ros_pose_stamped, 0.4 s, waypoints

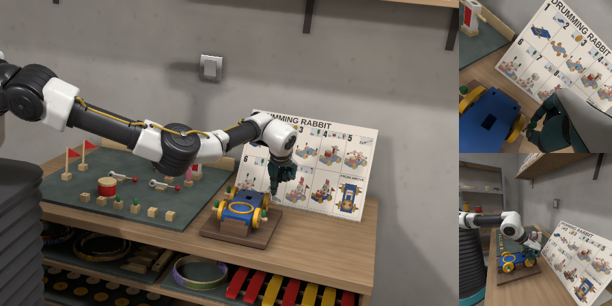R 424 -717 107, 1 0 -100, 99 -12 1, 1, tips 15 35 124, 16 59 125, 7 44 72, -10 40 64, -21 39 58. Base. Camera -1022 -765 690, 94 12 -32, 16 -98 9
pose: {position: {x: 0.4238, y: -0.7168, z: 0.1074}, orientation: {x: 0.748, y: 0.663, z: 0.001, w: 0.004}}
gripper: {position: 0.0010}
thumb: {thumb_x: 0.0151, thumb_y: 0.0353, thumb_z: 0.1241}
index: {index_x: 0.0157, index_y: 0.0591, index_z: 0.1254}
middle: {middle_x: 0.0066, middle_y: 0.0436, middle_z: 0.0721}
ring: {ring_x: -0.0097, ring_y: 0.0400, ring_z: 0.0640}
little: {little_x: -0.0211, little_y: 0.0392, little_z: 0.0580}
base: {forward: 0.0000, left: 0.0000, turn_left: 0.000}

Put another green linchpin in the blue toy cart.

pose: {position: {x: 0.4236, y: -0.7180, z: 0.1003}, orientation: {x: 0.750, y: 0.662, z: 0.001, w: 0.003}}
gripper: {position: 0.0000}
thumb: {thumb_x: 0.0153, thumb_y: 0.0382, thumb_z: 0.1233}
index: {index_x: 0.0161, index_y: 0.0561, index_z: 0.1245}
middle: {middle_x: 0.0065, middle_y: 0.0435, middle_z: 0.0719}
ring: {ring_x: -0.0098, ring_y: 0.0401, ring_z: 0.0638}
little: {little_x: -0.0209, little_y: 0.0392, little_z: 0.0579}
base: {forward: -0.0001, left: -0.0001, turn_left: 0.000}
